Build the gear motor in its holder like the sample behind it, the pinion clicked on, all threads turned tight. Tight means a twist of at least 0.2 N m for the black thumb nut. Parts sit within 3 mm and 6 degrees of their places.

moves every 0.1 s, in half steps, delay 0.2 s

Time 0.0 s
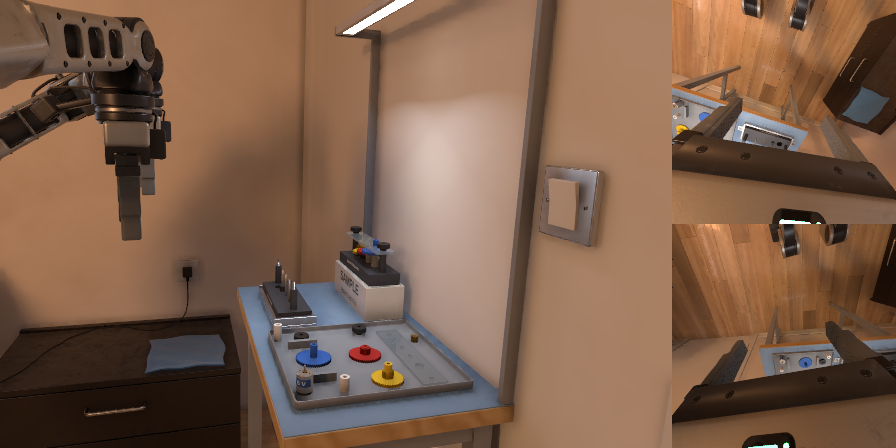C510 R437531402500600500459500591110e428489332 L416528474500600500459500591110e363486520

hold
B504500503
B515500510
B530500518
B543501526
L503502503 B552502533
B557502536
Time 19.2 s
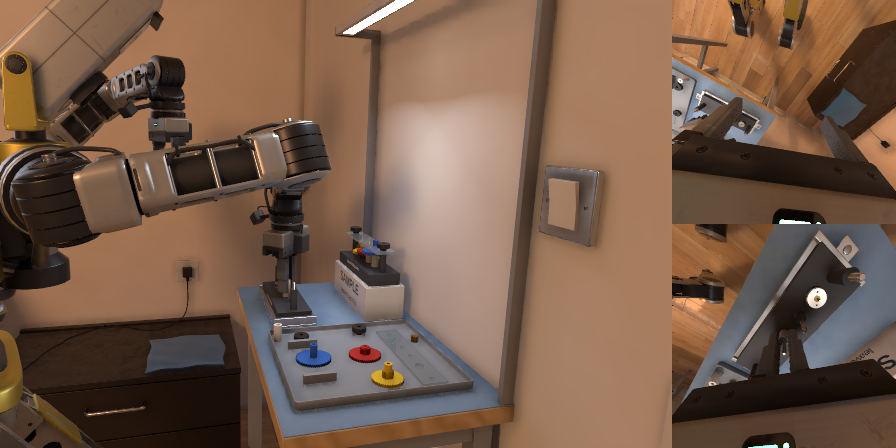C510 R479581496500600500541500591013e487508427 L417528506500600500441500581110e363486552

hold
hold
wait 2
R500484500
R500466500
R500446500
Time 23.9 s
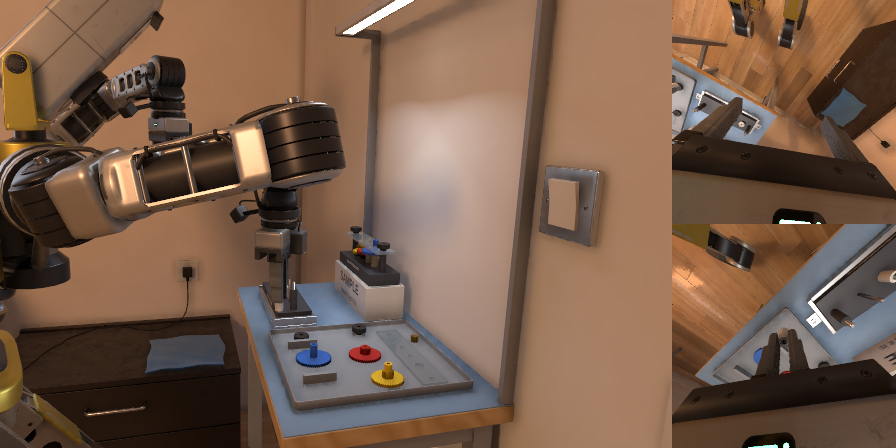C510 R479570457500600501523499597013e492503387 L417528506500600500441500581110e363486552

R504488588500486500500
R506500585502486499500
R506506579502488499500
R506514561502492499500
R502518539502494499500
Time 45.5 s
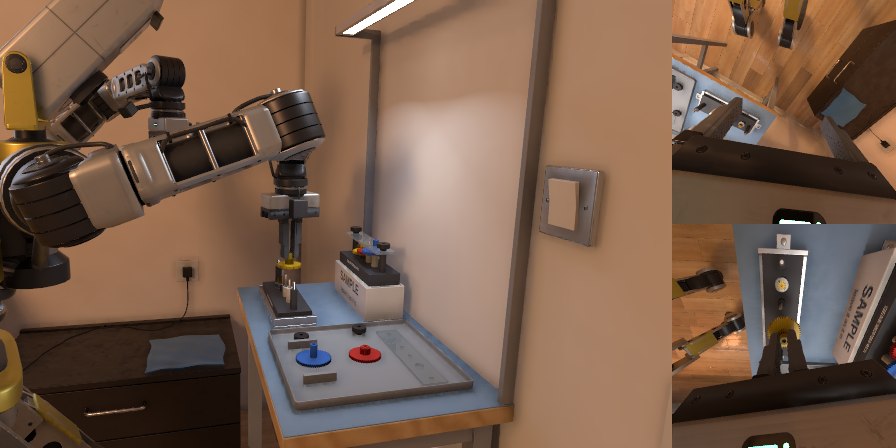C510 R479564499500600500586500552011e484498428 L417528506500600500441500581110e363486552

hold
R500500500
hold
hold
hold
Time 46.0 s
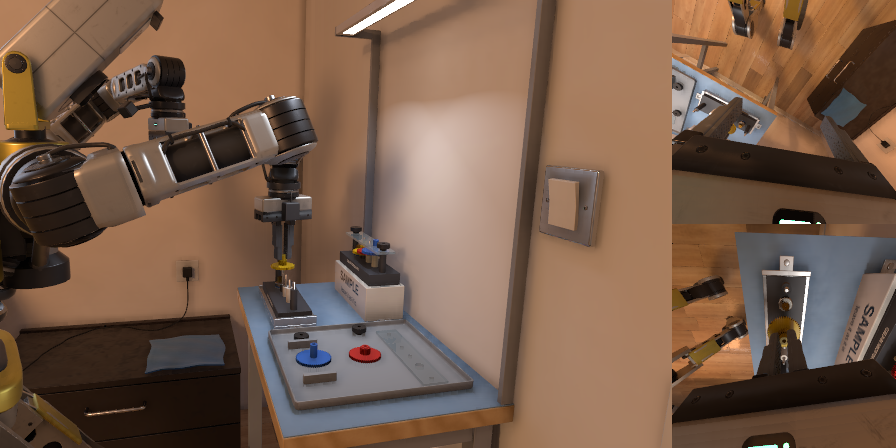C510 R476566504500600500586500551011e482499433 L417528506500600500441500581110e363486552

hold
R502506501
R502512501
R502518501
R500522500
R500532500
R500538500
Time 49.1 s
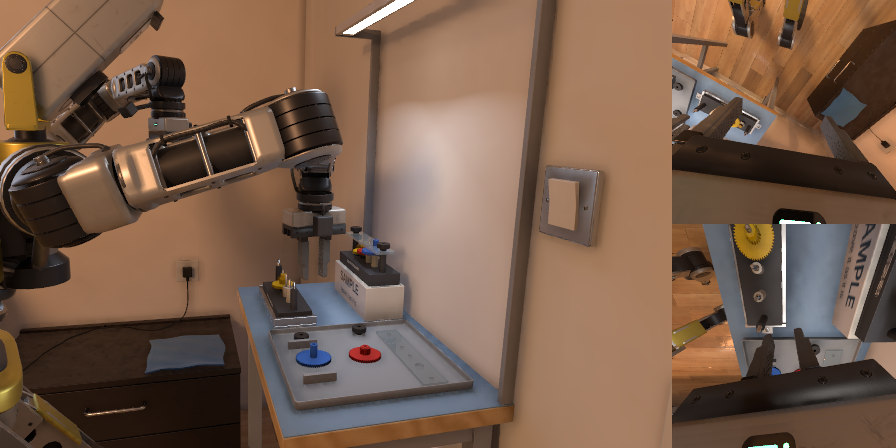C510 R495568476500600501588499547029e491499407 L417528506500600500441500581110e363486552

R556502413500504500500
R554506414
R552516416498504501500
R547538428
R537558445e498524468
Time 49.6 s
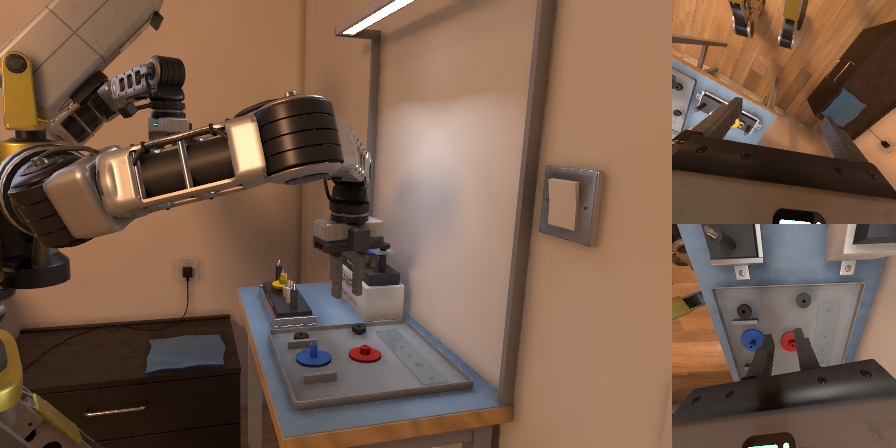C510 R510569452500600501590500545029e491502385 L417528506500600500441500581110e363486552

R520556468e500518485
R507542488e501512498
R501522498
R500508500
hold
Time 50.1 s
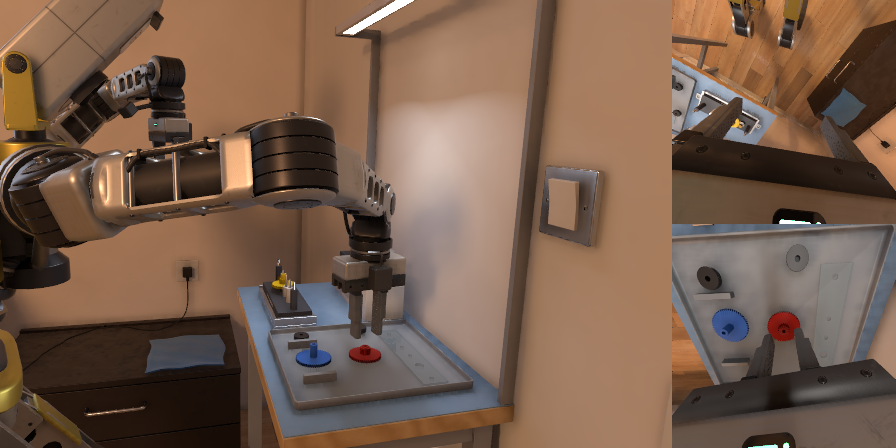C510 R516581441500600500590500544029e491507377 L417528506500600500441500581110e363486552

hold
hold
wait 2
R500510500
R500524500
R500530500500502500500
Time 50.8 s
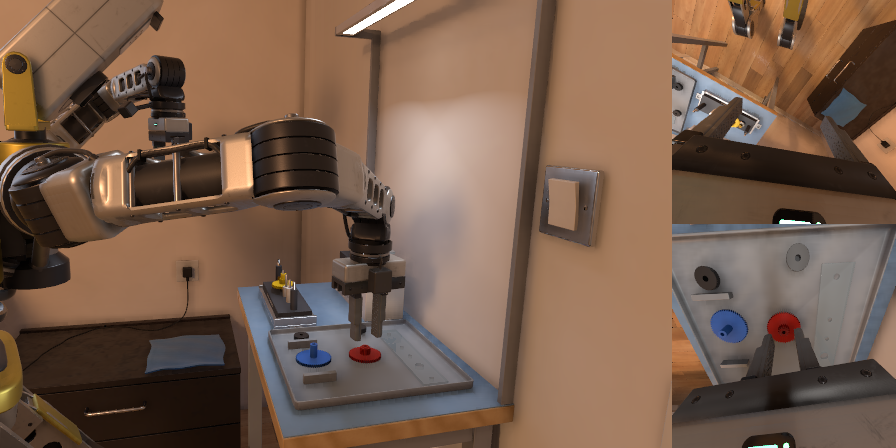C510 R516582441500600500590500544029e491508377 L417528506500600500441500581110e363486552

R500526500
R500514500
R500504500
hold
R500500500500500500471
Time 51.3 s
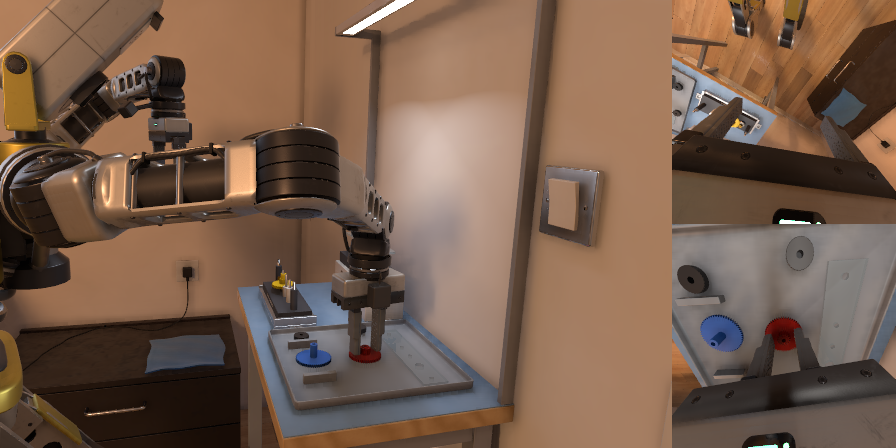C510 R516588441500600500590500543029e491510378 L417528506500600500441500581110e363486552

hold
hold
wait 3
R500484500
R500464500
R495436505
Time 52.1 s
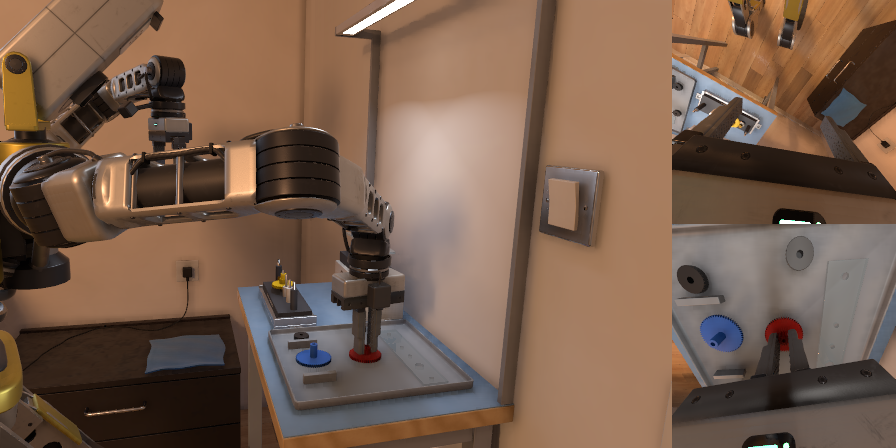C510 R516588441500600500590500543013e491510378 L417528506500600500441500581110e363486552

R490418515
R476420535
R461436556500502500500e500460539
R451460573500504500500
R445482581500504500500
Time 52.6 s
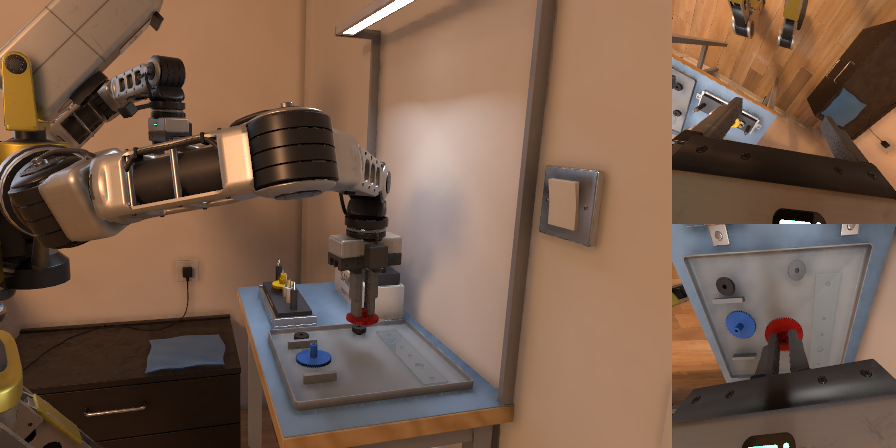C510 R514571445500600500590500543013e490504378 L417528506500600500441500581110e363486552

R443496581500504500500
R443500583
R441500584501504502500
R441500584501504502500e492490581
R446500578502504499500e487488578
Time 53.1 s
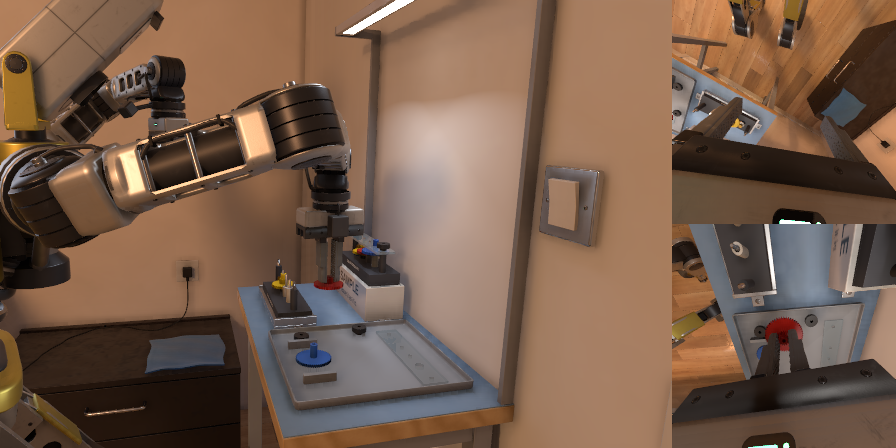C510 R499565467501600500592500540013e491498396 L417528506500600500441500581110e363486552

R449502573
R452504570500502500500
R455508564500502500500
R465512548502502499500
R479514530
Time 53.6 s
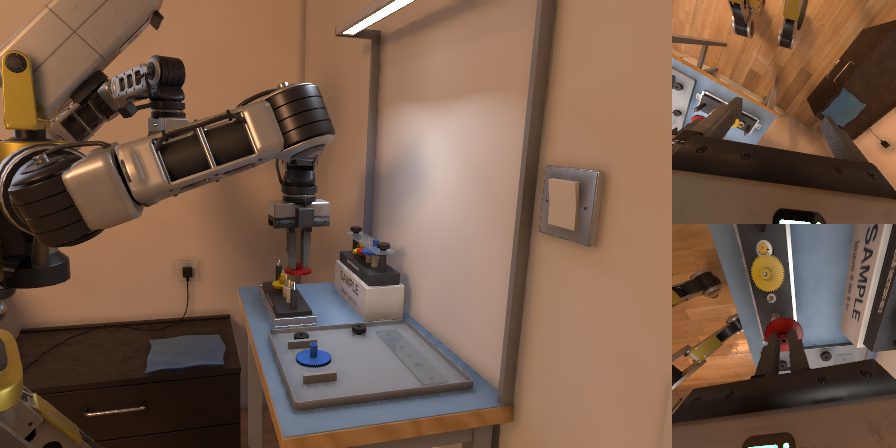C510 R484566488500600499593500537013e488497418 L417528506500600500441500581110e363486552

R491510515
R497504505
hold
hold
hold
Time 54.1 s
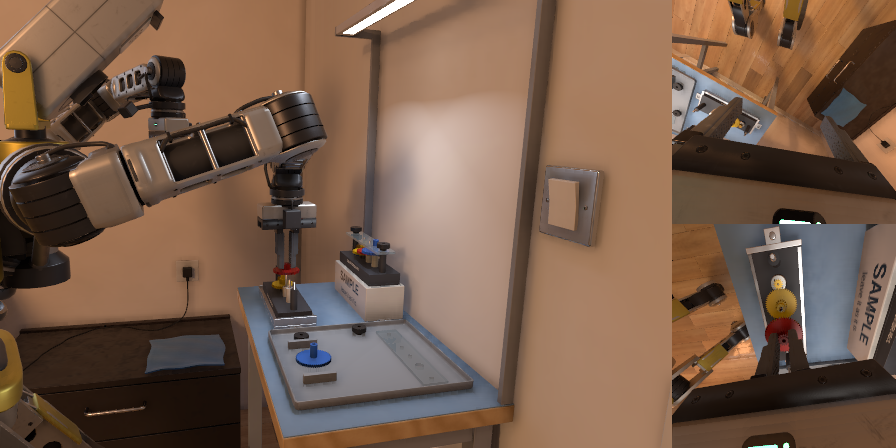C510 R479568496500600500593500536013e485498426 L417528506500600500441500581110e363486552

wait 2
R502506499
R502516501
R502526501
R500532500
R500530500
R500522500
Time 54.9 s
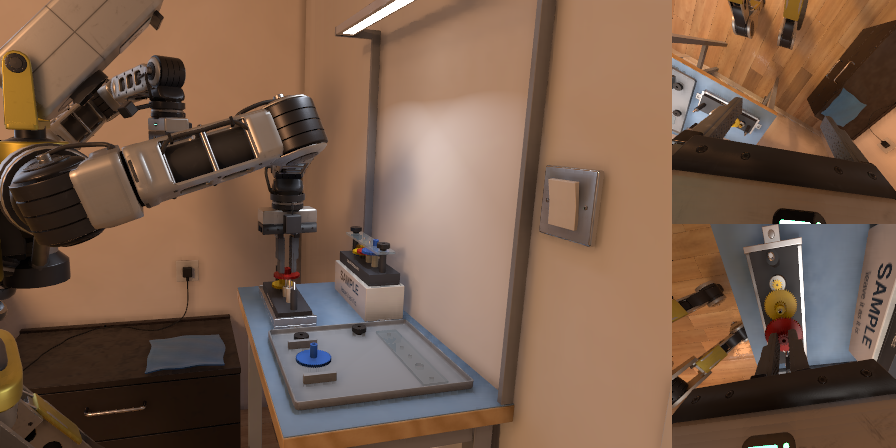C510 R479572496500600500593500536013e486500426 L417528506500600500441500581110e363486552

R500512500
hold
hold
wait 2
R500502500500500500511
hold
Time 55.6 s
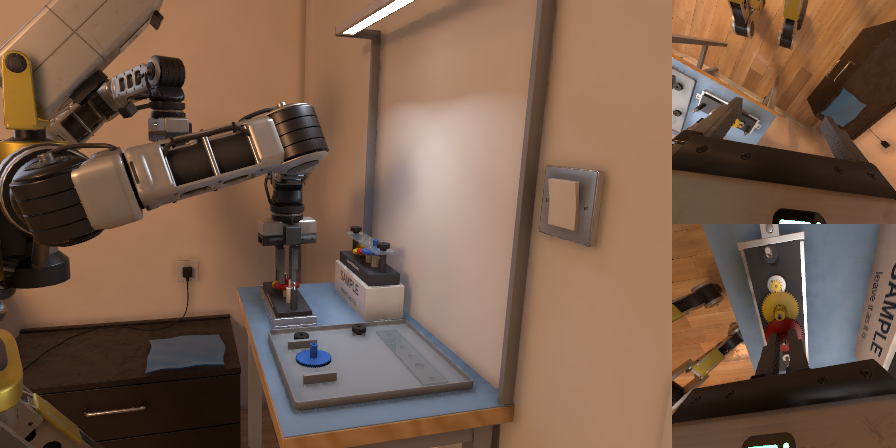C510 R479576496500600500593500536013e486502427 L417528506500600500441500581110e363486552

hold
hold
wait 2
R503484495
R505468486
R510462460e506472459
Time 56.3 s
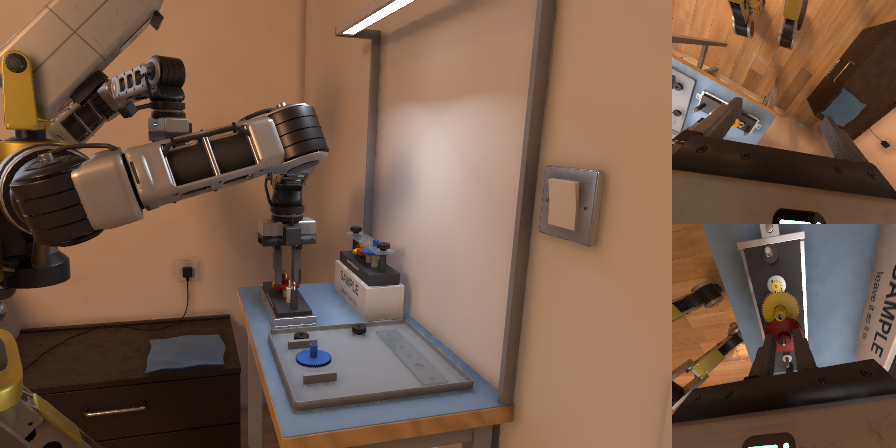C510 R479576496500600500593500536024e486502427 L417528506500600500441500581110e363486552

R518466433e511468433
R524476417e516478417
R524488411
R527498406498502501500
R528500404
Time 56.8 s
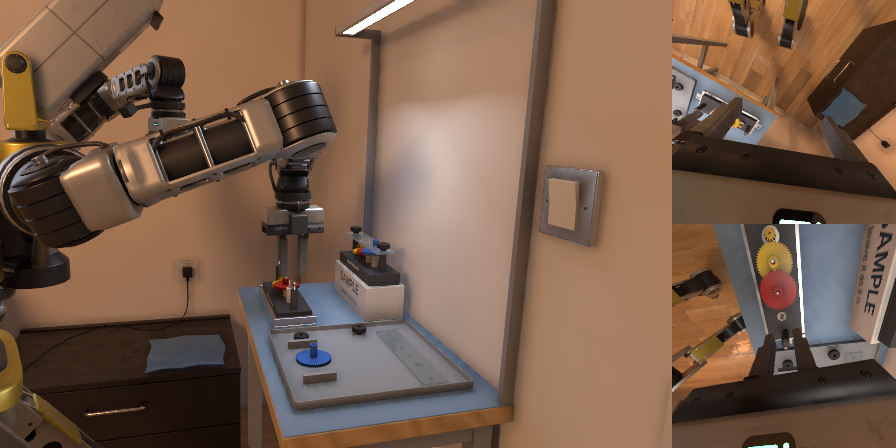C510 R483568480501600501593499536024e489496413 L417528506500600500441500581110e363486552

R528500402
R526502402
R527508404
R528516408e484522409
R522540420e485528425
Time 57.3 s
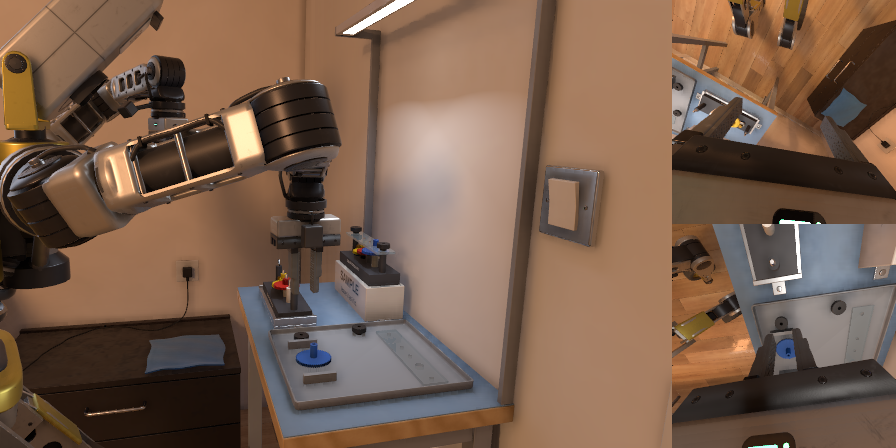C510 R491568453500600500594499535024e490498385 L417528506500600500441500581110e363486552

R517558438
R509556464
R505540486e503532489 L500500500
R501522498
hold
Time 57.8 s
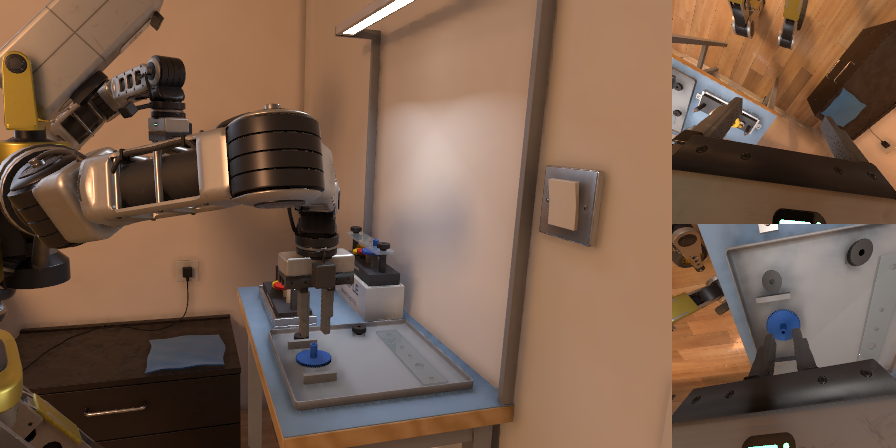C510 R495580437500600500594500535024e487506368 L417528506500600500441500581110e363486552

hold
hold
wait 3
R498508501
R498516499
R498520499
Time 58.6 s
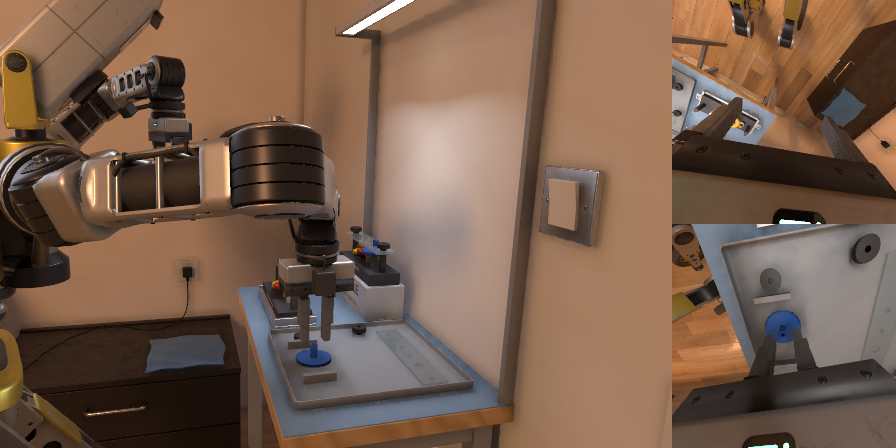C510 R496582437500600500594500535024e487509367 L417528506500600500441500581110e363486552

R498518501
R500512500
hold
hold
R500498500500500500476
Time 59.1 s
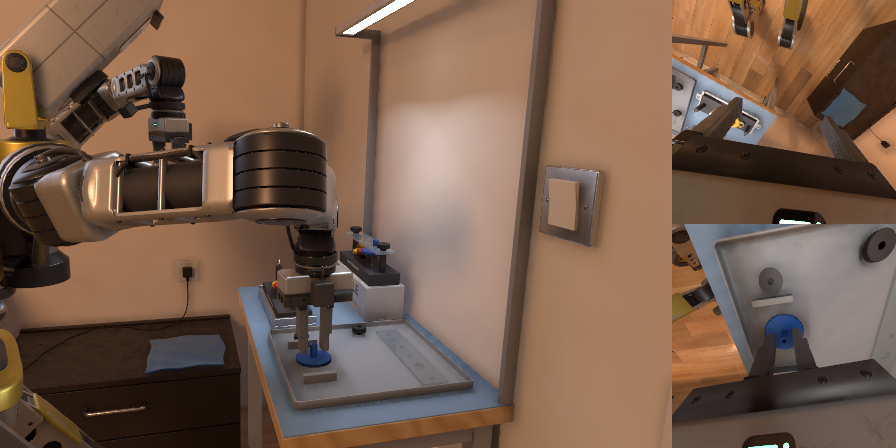C510 R495586437500600500594500535024e488510368 L417528506500600500441500581110e363486552

hold
hold
hold
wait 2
R500484500
R500464500
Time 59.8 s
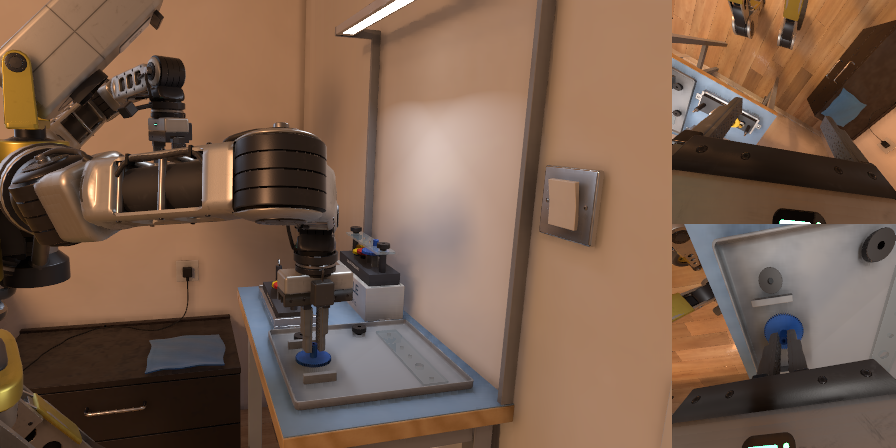C510 R495586437500600500594500535011e488510368 L417528506500600500441500581110e363486552

R499436504
R497414511
R492412531501502502500e500460523
R485424554e506452548
R479450576498504501500
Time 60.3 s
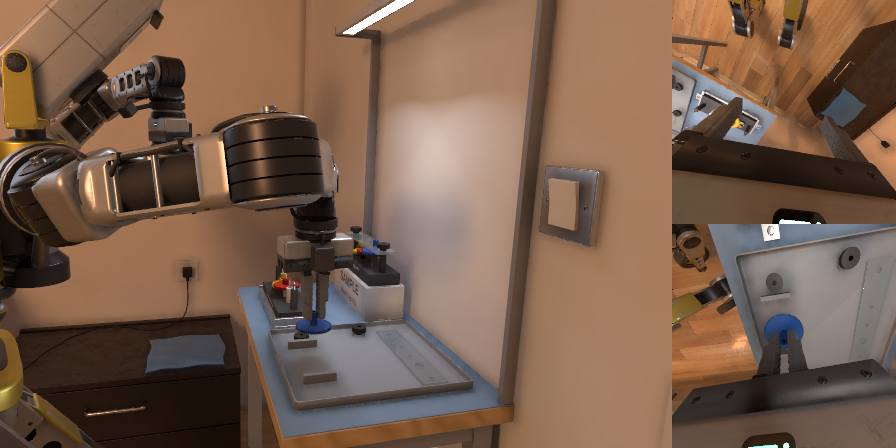C510 R495570439500600500594500535011e487507367 L417528506500600500441500581110e363486552

R474474591500504500500
R472490598500504500500
R472498598502506499500
R473502594e500488595
R476504591502504499500e493488591
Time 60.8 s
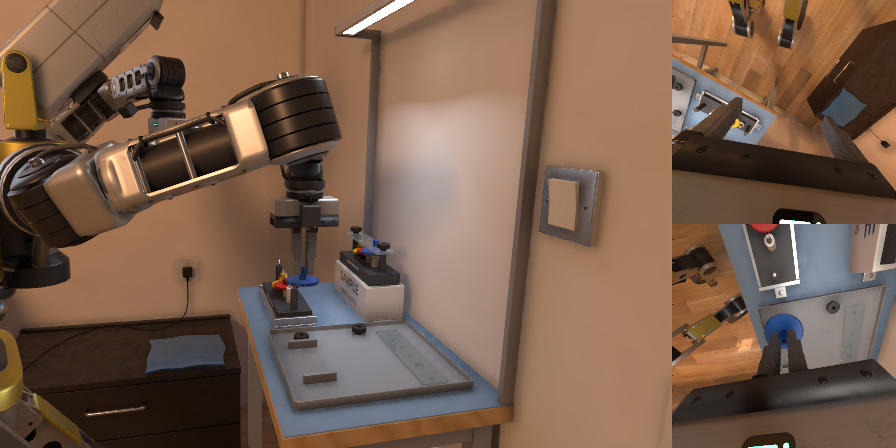C510 R488560462500600499595500531011e490497388 L417528506500600500441500581110e363486552

R477510587500504500500
R479518578500504500500
R485526554
R491528529
R497518511
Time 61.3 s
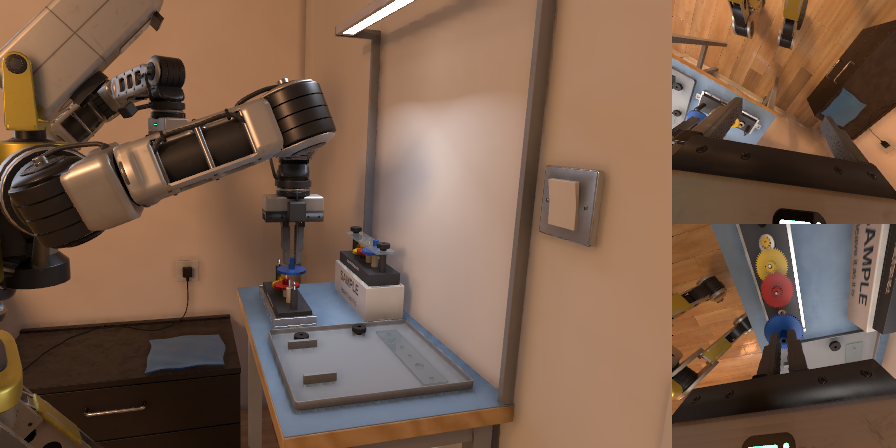C510 R482563485500600499596500528011e488495413 L417528506500600500441500581110e363486552

R501504502502500499500
hold
hold
R500500500
hold
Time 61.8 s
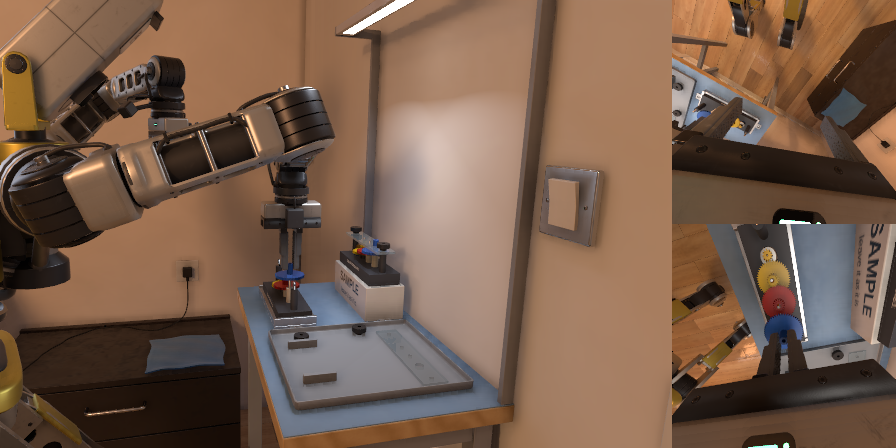C510 R481566487500600500596500527011e488497417 L417528506500600500441500581110e363486552

hold
R500506500
R500514500
R500520500
R500522500
R500520500
R500516500
hold
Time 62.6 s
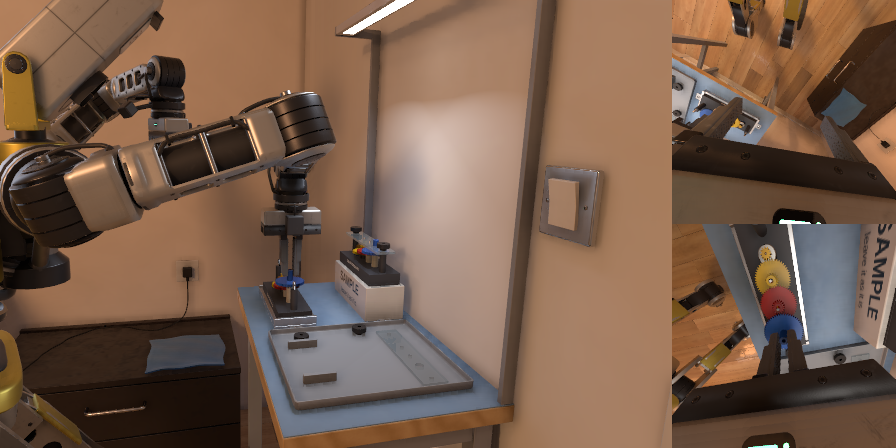C510 R481570487500600500596500527011e489499417 L417528506500600500441500581110e363486552

R500502500
hold
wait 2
R500502500500500500510
R500502500500500500508
hold
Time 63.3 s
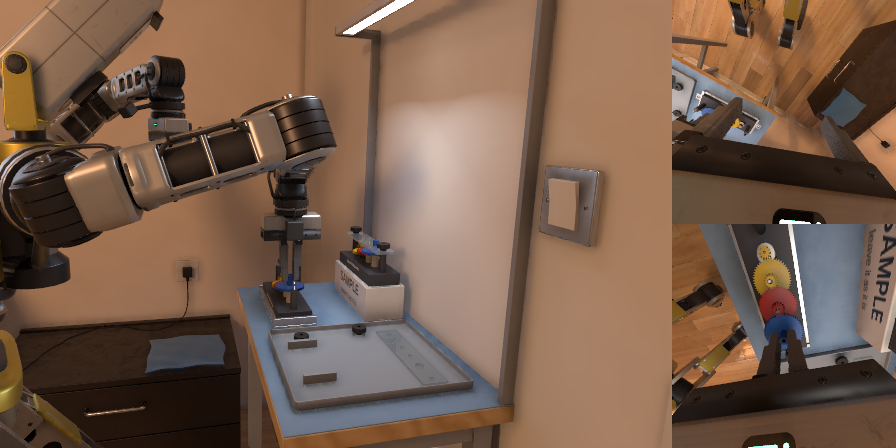C510 R481572487500600500596500527012e489500418 L417528506500600500441500581110e363486552

R500500500
hold
hold
R502484499
R505466497500500500533
R520452482
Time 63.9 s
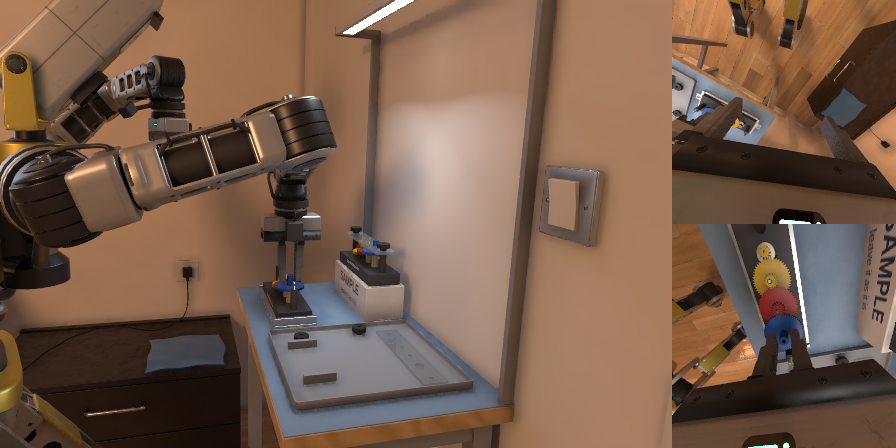C510 R481572487500600500596500527019e489500418 L417528506500600500441500581110e363486552

R537448469
R552464455
R564484446e508496444
R573498439
R576500437
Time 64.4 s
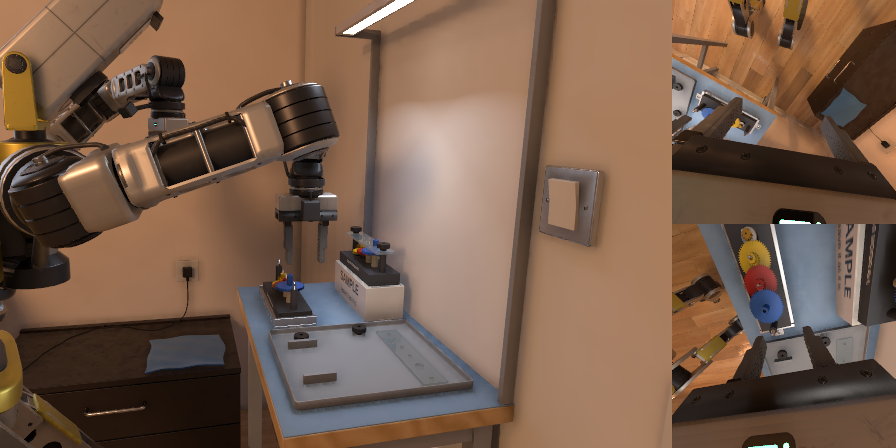C510 R491561479500600500596500527052e490497409 L417528506500600500441500581110e363486552

R578500434
R578500434
R576500435
R576502437
R576506437e498508468
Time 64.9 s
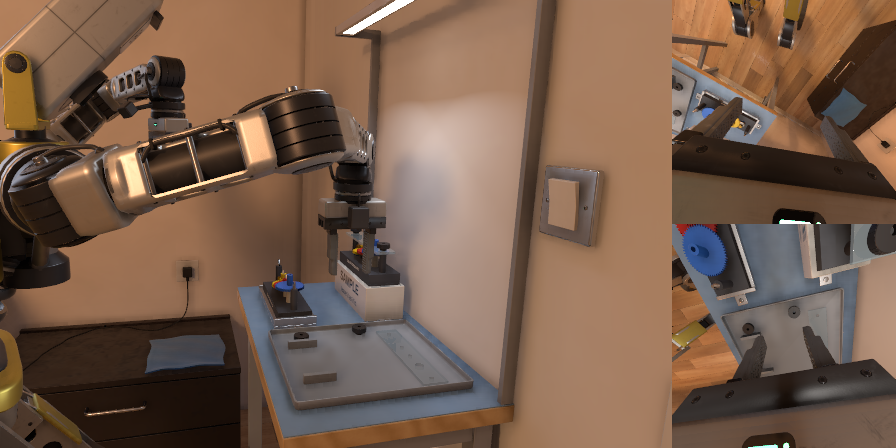C510 R512561461500600500596500528052e491500394 L417528506500600500441500581110e363486552

R575516439
R567538447
R552564455
R532580473
R515584488
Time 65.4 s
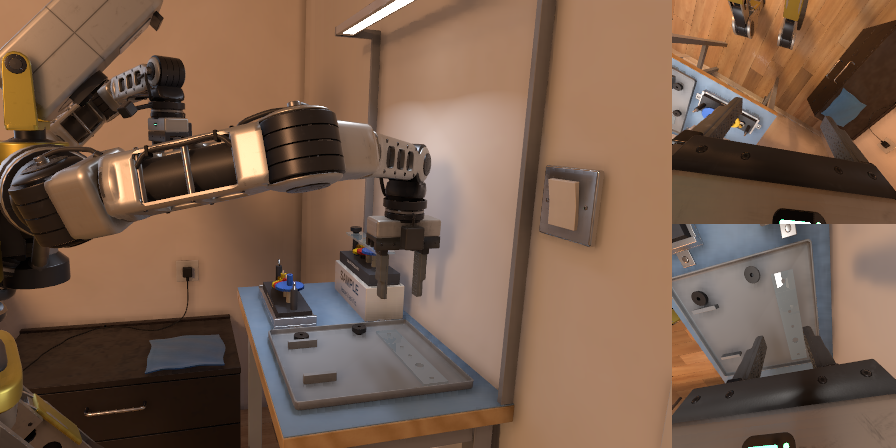C510 R531567445500600500596500528052e492504385 L417528506500600500441500581110e363486552

R505568497
R502546499
R500522500
hold
R498500501
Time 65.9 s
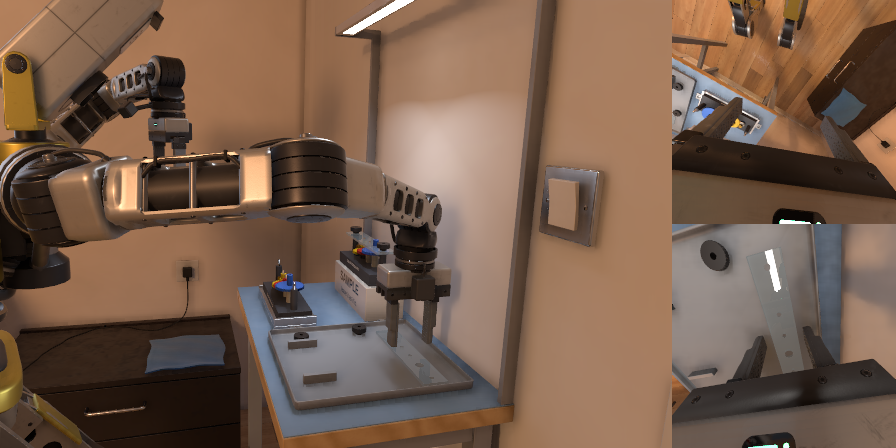C510 R535585442500600500596500527052e493513386 L417528506500600500441500581110e363486552

hold
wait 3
R500508500
R500518500
R499522498
R500520500
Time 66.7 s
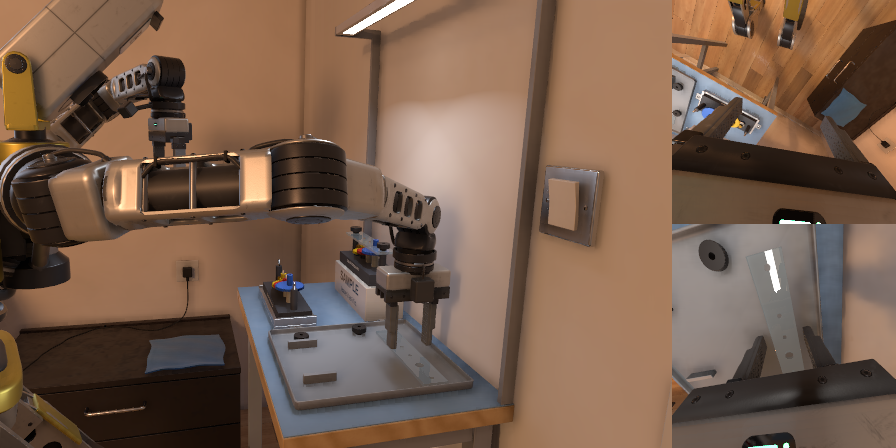C510 R534586442500600500596500527052e494513386 L417528506500600500441500581110e363486552

R500512500
hold
R500500500
R500500500500502500460
R500500500500502500460
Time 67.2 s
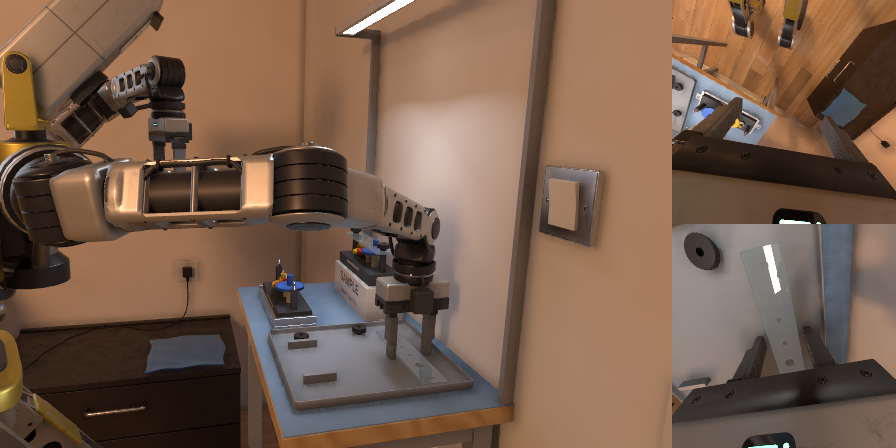C510 R534590442500600500596500527052e494515386 L417528506500600500441500581110e363486552

R500500500500500500460
R500500500500500500490
R500500500500500500490
R500500500500500500490
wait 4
R500482500
R498460501e497478497
R495432503e494466493
